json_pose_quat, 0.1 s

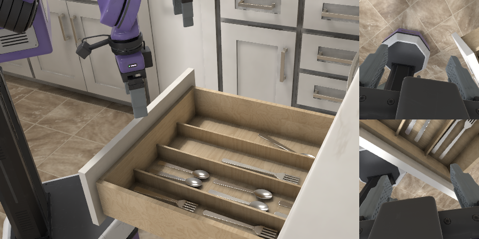R 293 -443 219, 0 0 -100, 0 -100 0, 94. L 510 -62 233, 0 0 -100, 0 -100 0, 94. Camera 211 -1271 728, 17 80 -57, 96 -26 -8
{"right": {"position": [0.293, -0.443, 0.219], "rotation": [0.000, 1.000, 0.000, 0.000], "gripper": 0.094}, "left": {"position": [0.510, -0.062, 0.233], "rotation": [0.000, -1.000, 0.000, 0.000], "gripper": 0.094}}

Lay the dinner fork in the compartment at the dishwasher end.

{"right": {"gripper": 0.083}}
